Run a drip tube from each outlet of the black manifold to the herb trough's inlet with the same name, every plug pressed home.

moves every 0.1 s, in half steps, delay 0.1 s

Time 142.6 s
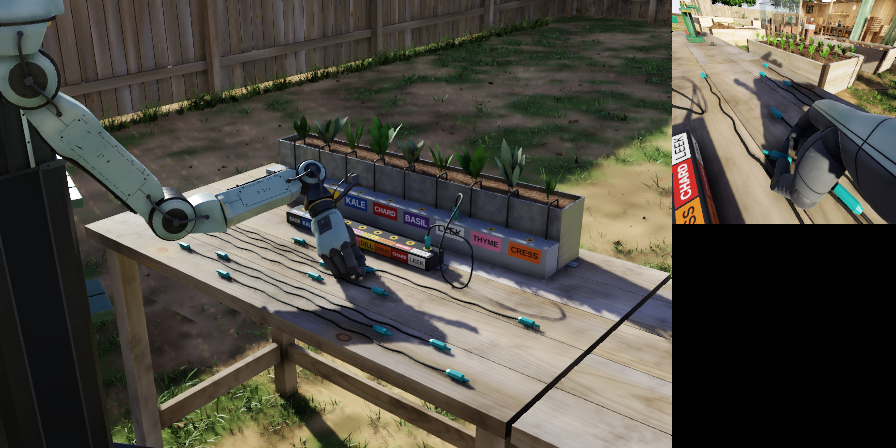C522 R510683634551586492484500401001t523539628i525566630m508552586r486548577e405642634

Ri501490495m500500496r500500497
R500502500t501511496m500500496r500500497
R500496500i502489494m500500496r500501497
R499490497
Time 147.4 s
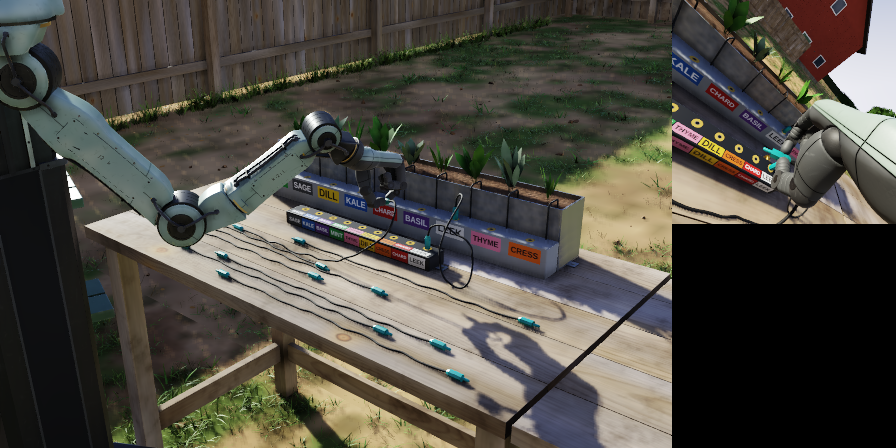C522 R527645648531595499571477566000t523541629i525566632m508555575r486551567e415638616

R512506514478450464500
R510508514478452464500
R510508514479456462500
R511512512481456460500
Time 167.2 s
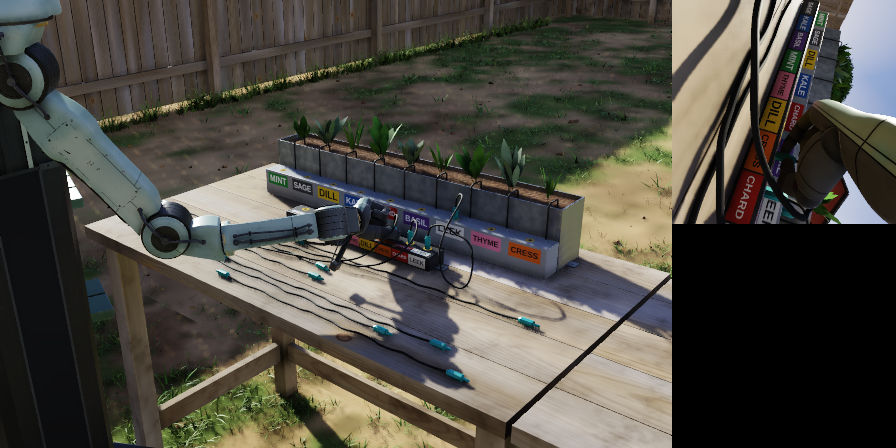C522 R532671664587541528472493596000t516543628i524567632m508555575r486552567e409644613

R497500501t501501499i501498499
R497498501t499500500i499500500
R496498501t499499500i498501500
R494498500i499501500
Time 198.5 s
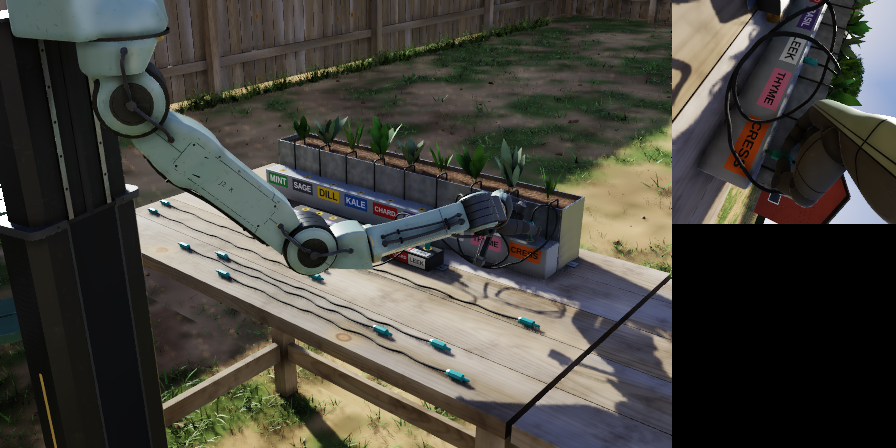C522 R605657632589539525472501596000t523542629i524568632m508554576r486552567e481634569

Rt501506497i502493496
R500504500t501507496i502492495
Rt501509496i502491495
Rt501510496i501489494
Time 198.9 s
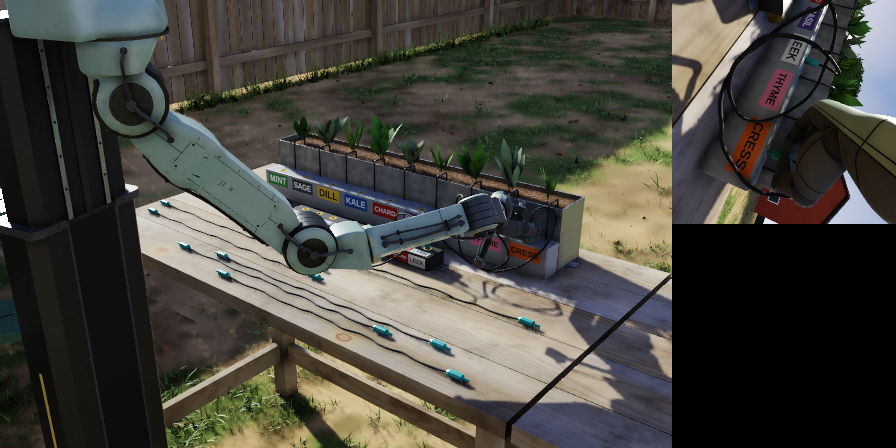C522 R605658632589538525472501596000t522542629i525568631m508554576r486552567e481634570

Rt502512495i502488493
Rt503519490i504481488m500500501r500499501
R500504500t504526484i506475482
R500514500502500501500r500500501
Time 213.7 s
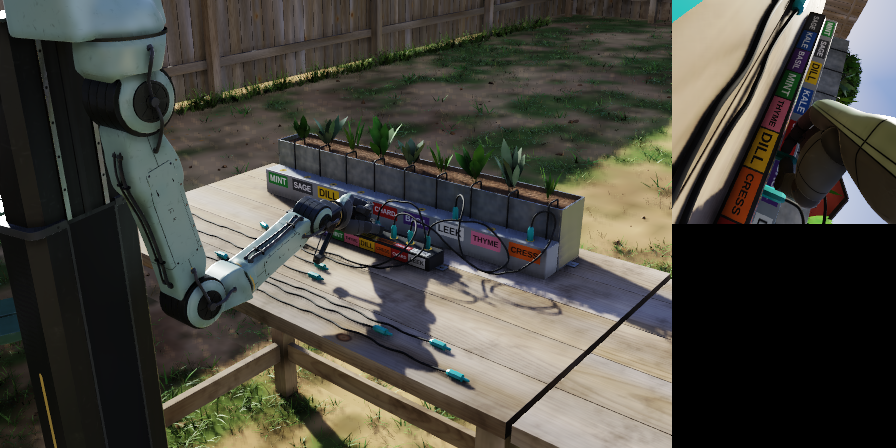C522 R523671673589539525473500596000t518542628i524567632m508554575r486552567e427660568

hold
R500536500t508524487i506475483
R500518500t504512495i503487493
R500502500t501500500i500499500
R500498500t500499500i499500500
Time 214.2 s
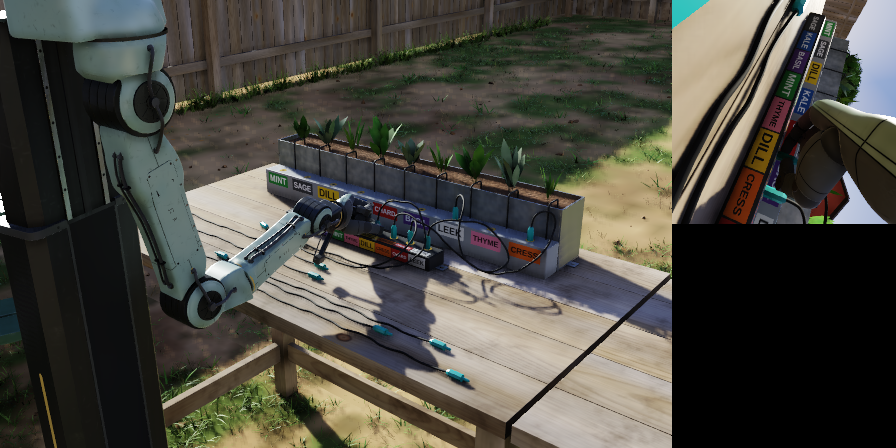C522 R523671673588540525473500596000t518542628i525567632m508554575r486552567e427660568

R498500499i498501499
R496498499t500499499i499501499
R492496498t500499499i500501499
R483494495t500494500i499505499m500500501r500499501
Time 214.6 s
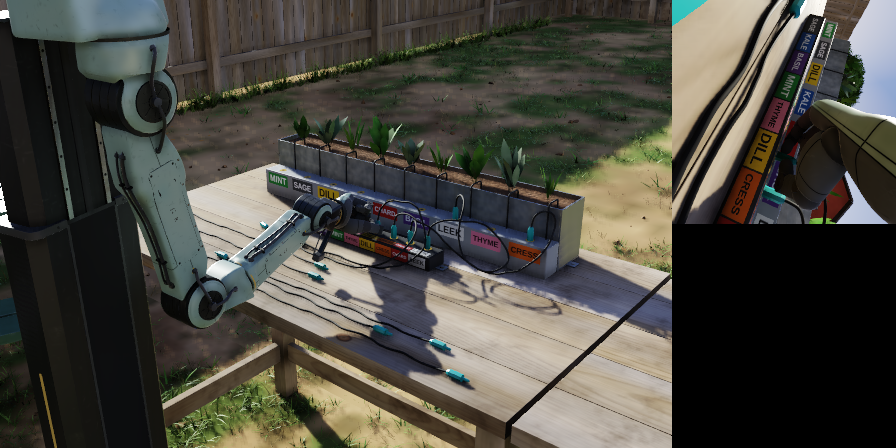C522 R523671673588540525472501596002t518540628i524569632m508554575r486552567e426660568

R470488490t502491502i499510499m500499506r500498506
R454472485502502501500t503489503i498512500m500498509
R447458477503504503500t503489502i499512500m500498509r500499507
R458458455509514511500t501490502i499510500m500500507r500499506
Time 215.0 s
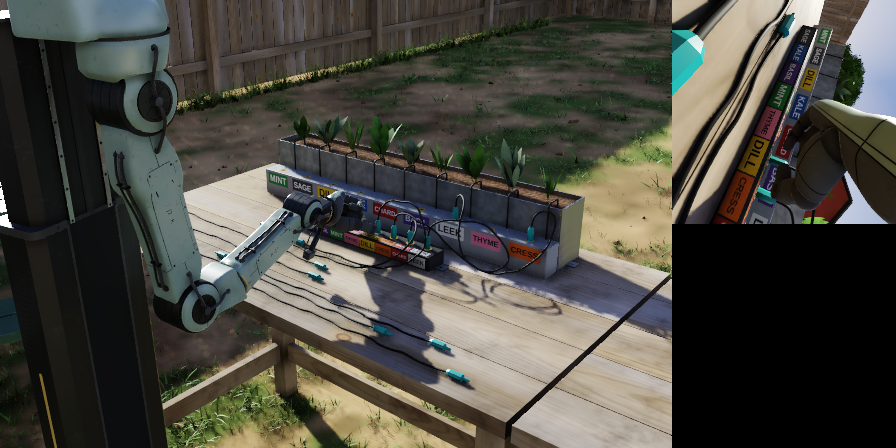C522 R516668671588540525473500596015t520531629i523578631m508553581r486550572e422661564

R475464433519526519500t501494499m500500505r500499506
R497478417527538526500t501499499
R516492404532544531500
R524500399535548534500t501502499
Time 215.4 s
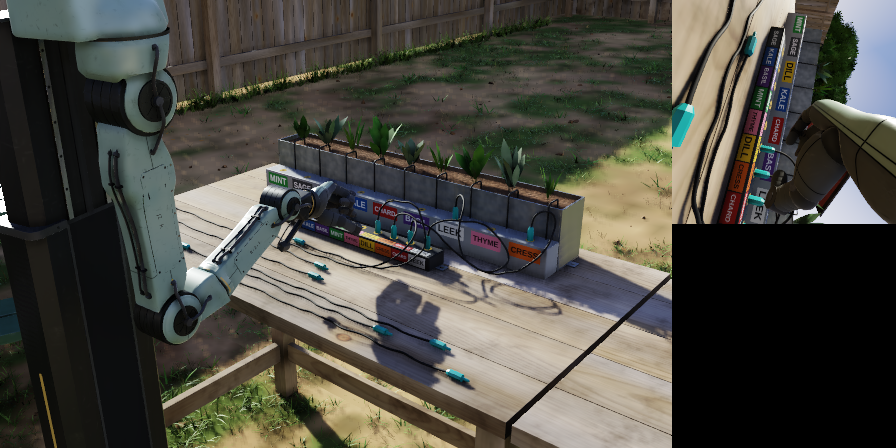C522 R510661657585550515492485599028t521523629i522588631m508552589r487548579e415662556

R526502393537552535500
R527502391538554533500
R528502392538556531500m500500501
R529502390540558532500
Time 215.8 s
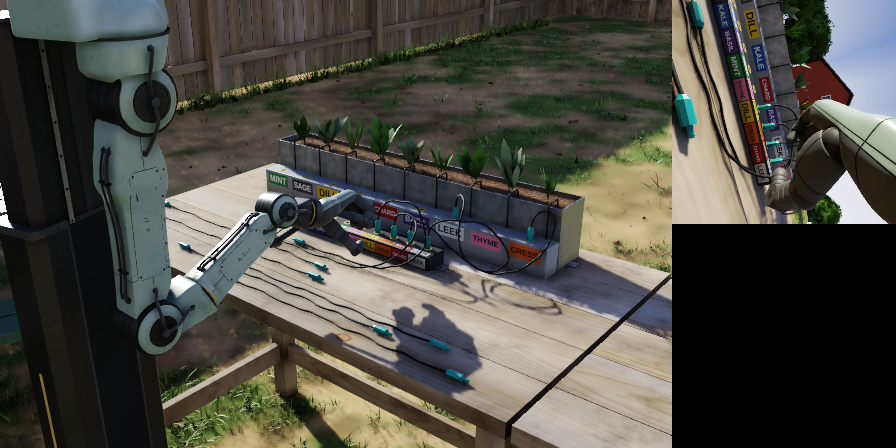C522 R515662633572569502534462586026t522525628i522588631m508552589r487549579e408661548

R528504385543562531500
R529504383543566529500
R529504383545568525500
R527504383544572520500
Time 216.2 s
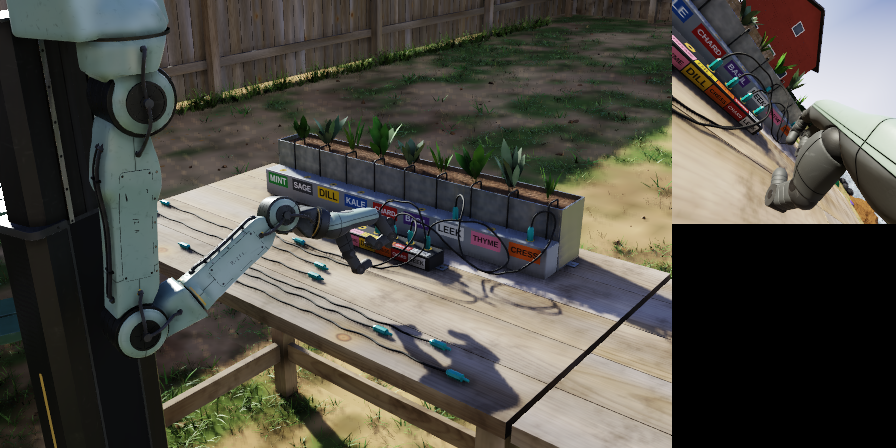C522 R520663608553584499576453545026t522525628i522588631m508552590r487549579e403661546

R527506383543576518500
R527506385543578516500
R526506386543580512500
R525506388540584507500
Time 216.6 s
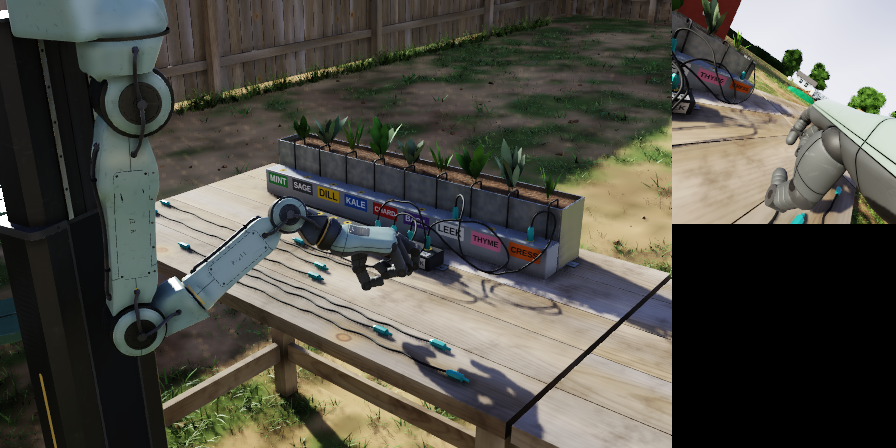C522 R525664583541591505590461481026t522525628i522588631m508552590r487549579e403661549

R522506392537586501500
R521506395534588498500
R520506397531588495500
R519508401529590495500
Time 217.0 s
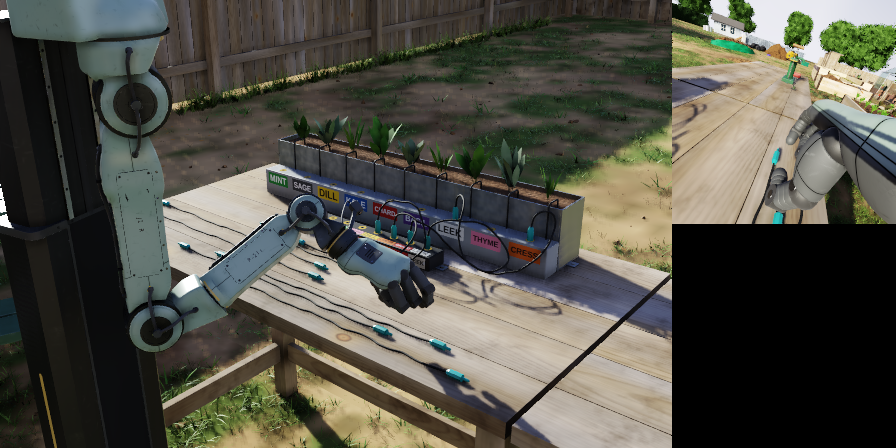C522 R530665559543590507558478422026t522525628i522588631m508552590r487549579e412662553

R519508407524590491500
R521510416518586489500
R520518431513570492500
R518526449509552497500
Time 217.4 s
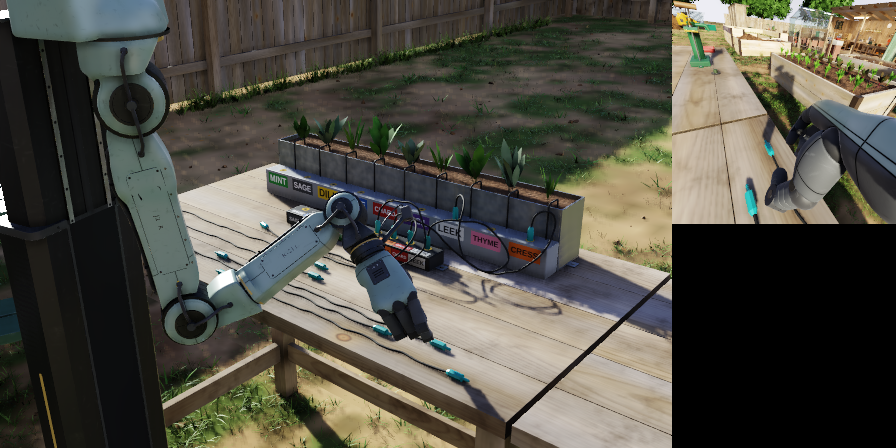C522 R534667538550586494496495400026t522525628i522588631m508552590r487549579e428661557

R514528471504530499500
R510522489500512500500
R505512497
hold
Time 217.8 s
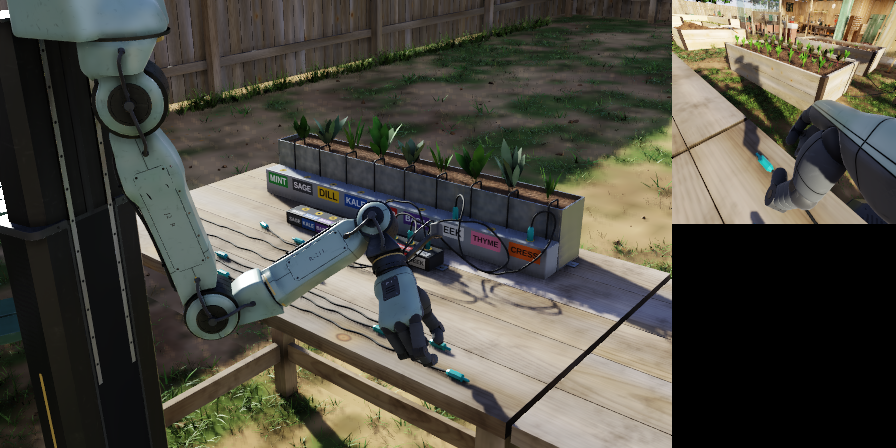C522 R537673531549586485471500404026t522525628i522588631m508552590r487549579e436659557

R500502500
hold
hold
hold
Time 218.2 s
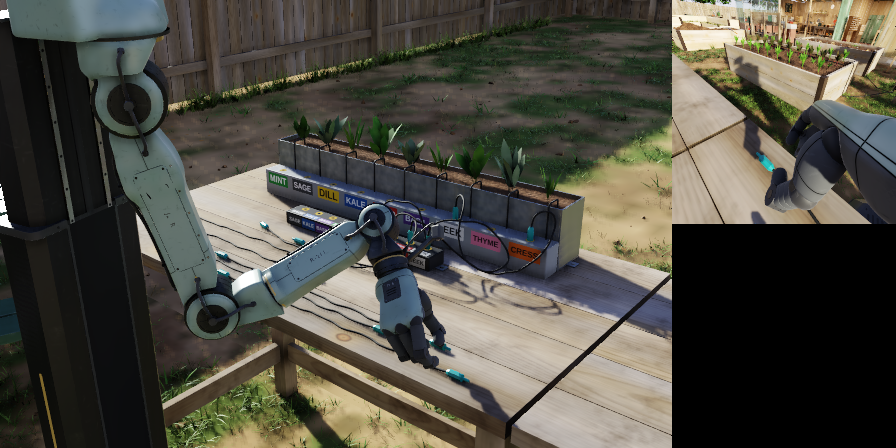C522 R538673530549586485471500404026t522525628i522588631m508552590r487549579e436659557

R523528495500502500500t500503500i500496499
R545556491500504500500t500505501i501494500
R537552491500504500500
R518534491t500503500i501495500
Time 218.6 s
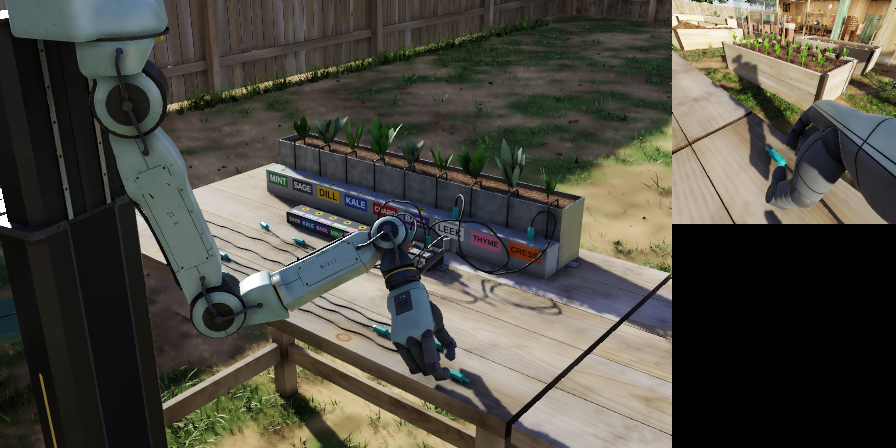C522 R544681529548586484469499405021t522528629i523584631m508552590r487549579e439658557

R506516494501502498500t500502500i501495500
R501506498i500495500
R501506498t499503500i500495500
Rt499504500i500495500
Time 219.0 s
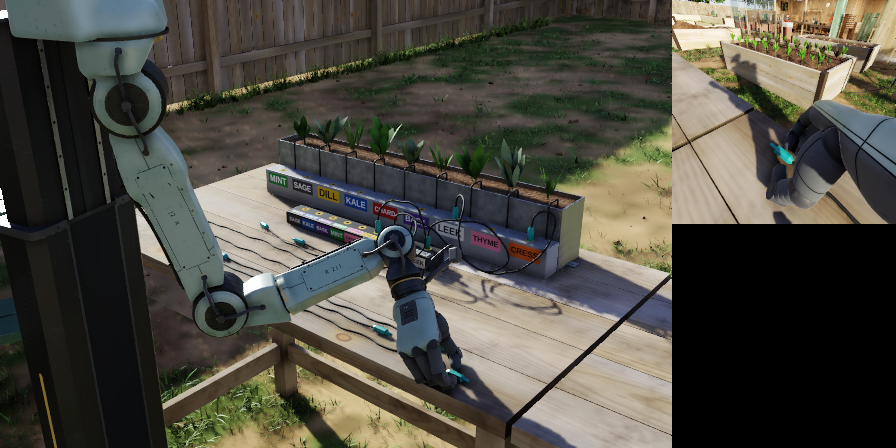C522 R545684528549586483468500405016t523530629i523578631m508552590r487549579e441658557

Rt499504500i500495500
Rt499504500i500495500
Rt499504500i501495500
R500504500t499504500i501495500
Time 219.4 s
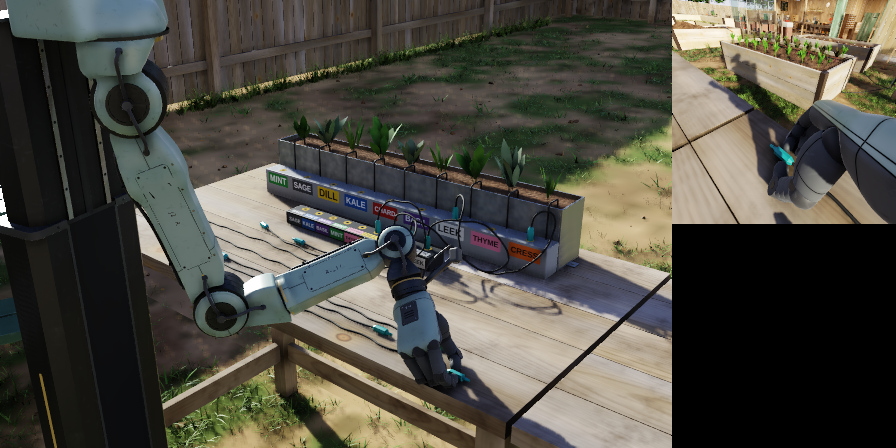C522 R545684528549586483468500405008t523534628i524572631m508552590r487549579e441658557

R500502500t499504500i501495500
Rt499502500i500499500
R498500499t499503499i500497498m500500499r500500499
Rt500507497i501494496m500500496r500500496
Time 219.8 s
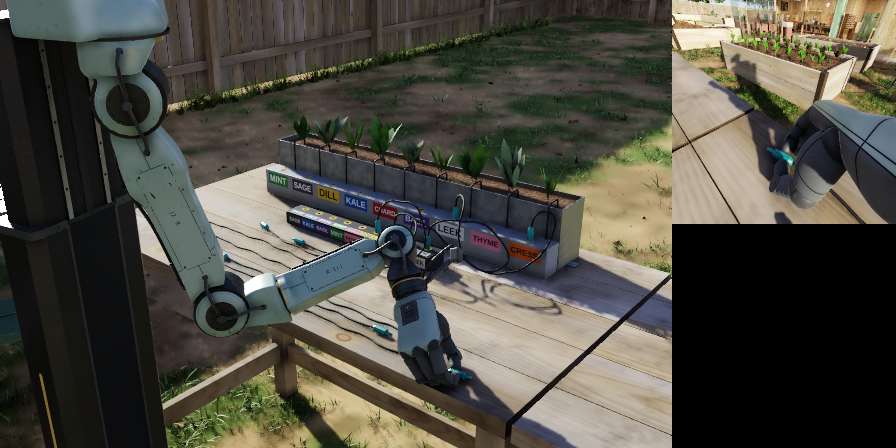C522 R545684528549586483468500405004t523537629i525568631m508552590r487549579e441658557

Rt501508496i502492495
Rt501503499i501496498m500500496r500500496
R500500500t501504500i500496499m500500496r500500497
Rm500500496r500500497
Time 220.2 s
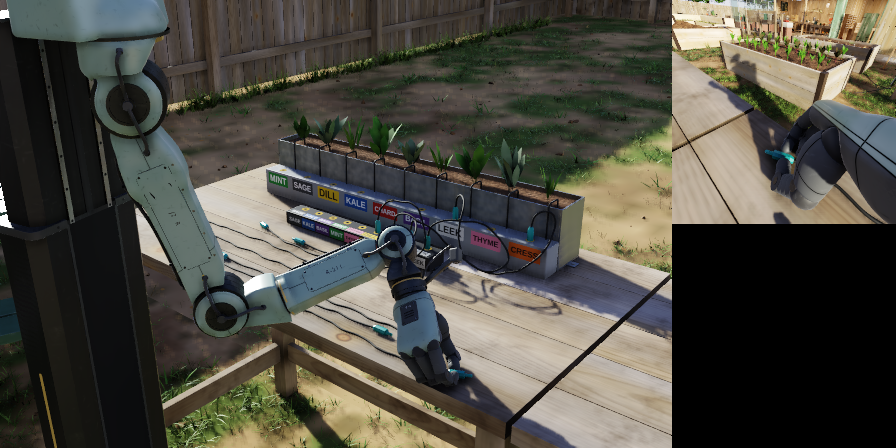C522 R545684528549586483468500405001t522539627i525567630m508552585r487549575e441658557

R500498500t501507498i501493497m500500496r500501497
R500494500t502509496i502491495m500500496r500501497
R500486500500498500500t502510496i502490495m500500496r500501497
R499474502i502490495m500500497r500501497
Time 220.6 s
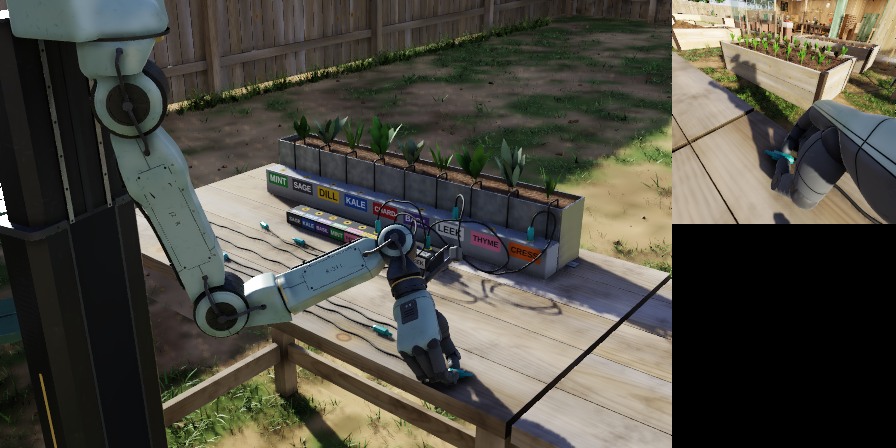C522 R545683528549586483468500405000t522540628i525566630m508552580r487550571e441658557

R497464516499488504500m500501497
R493456536499472510500r500501498
R487456559496454518500
R484458583495436523500
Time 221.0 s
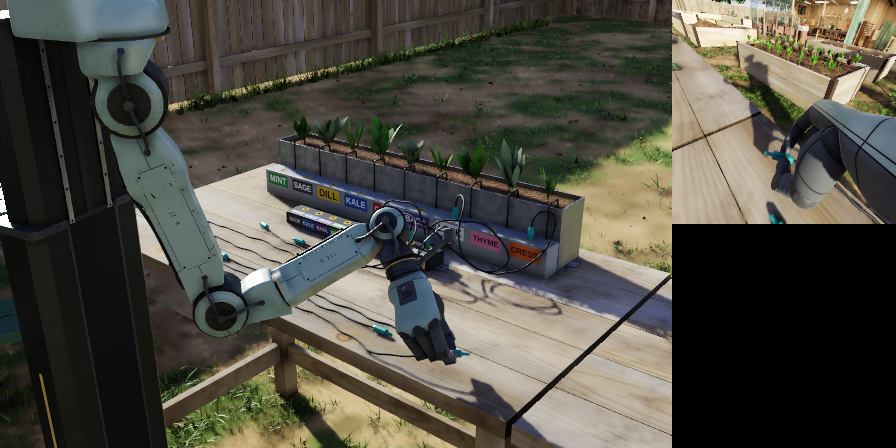C522 R544675534546588490483498401001t522540628i525566631m508553576r486551568e440658558

R481460599491424527500t502511496i501489494m500501500r500501500
R478464607488416525500t503513495i502487493
R479466613486412523500t503515493i503485491
R478468615483412520500t504517492i504483490
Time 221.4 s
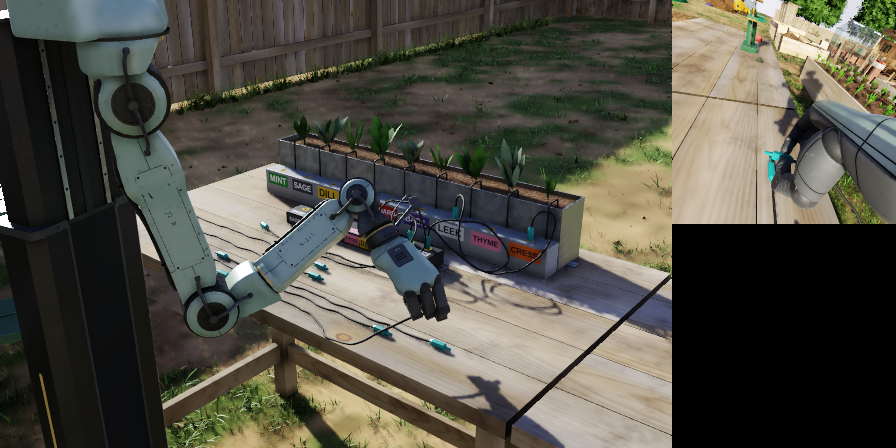C522 R538666557529596505542492410001t522540628i525566631m508554576r486552568e435659559

R477470617480414517500t504519490i504482487
R477472619477414512500t504521489i504480486
R476474620477414507500
R474476622476414503500
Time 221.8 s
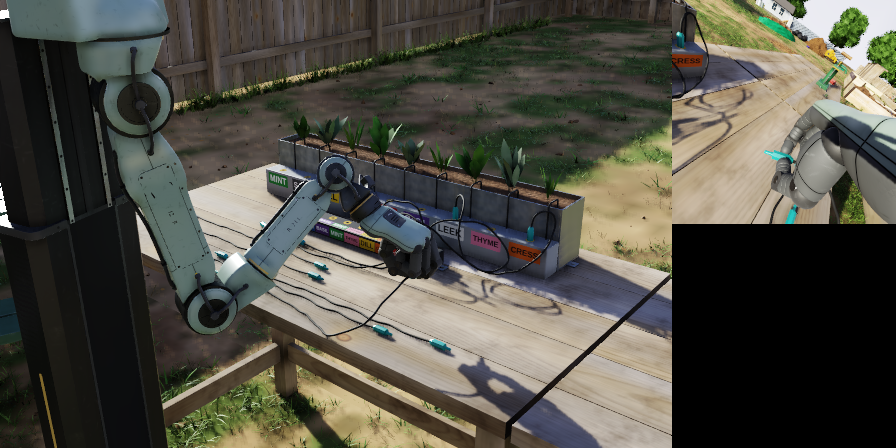C522 R533660583515599501589487457001t522540628i525565631m508554576r486552568e433659562

R472478621473414498500
R472480621473416493500
R472484621472418489500
R469486622474418483500
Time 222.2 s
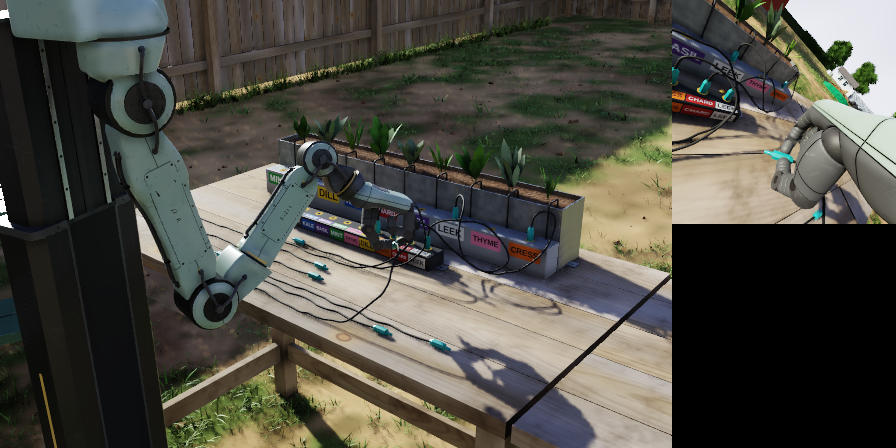C522 R526655609521597489596482523000t522540628i525565631m508554576r486552568e433659566

R467488622475420479500
R466490619474422475500
R467492617476424469500
R467496617477426465500
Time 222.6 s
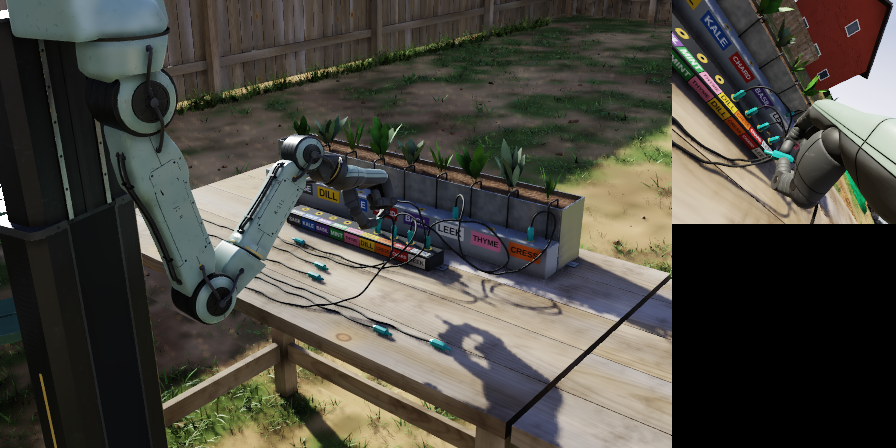C522 R520652636545589488561480577000t522540628i525565631m508554576r486552568e431659570

R467500617481430462500
R467500617482432457500
R468506612485436455500
R473512605489442456500
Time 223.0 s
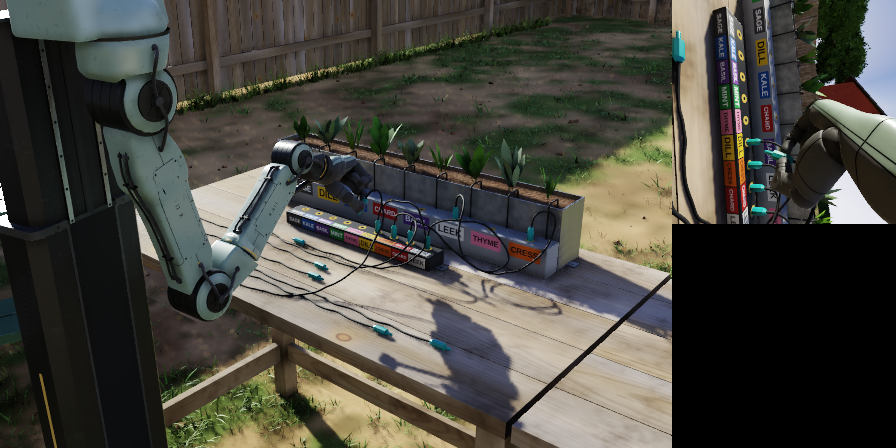C522 R514650659569572502514484598000t522540628i525565631m508554576r486552568e429659572

R486522588491454462500
R502536566496468473500
R514546540499480485500
R519548519
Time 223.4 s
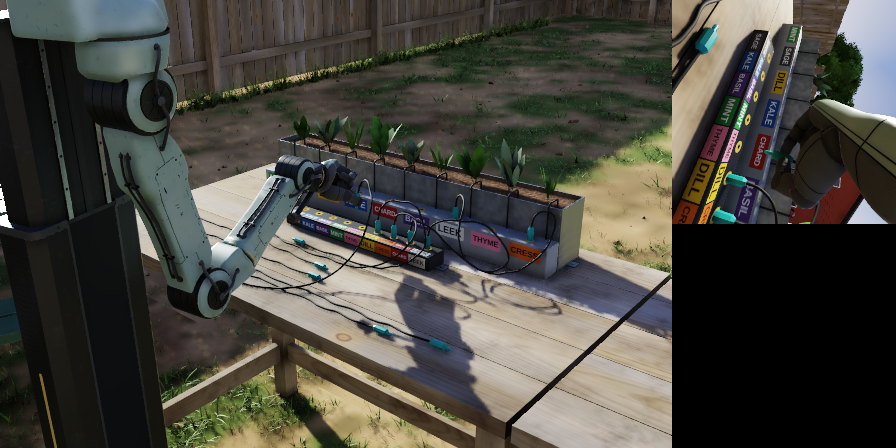C522 R512655681583550525475494597000t522540628i525565631m508554576r486552568e428659574

R515540505
R506526500t504519490i504481487m500500499
R501514498t504517492i503483489r500500499
Rt504513494i503487491m500500498r500501498
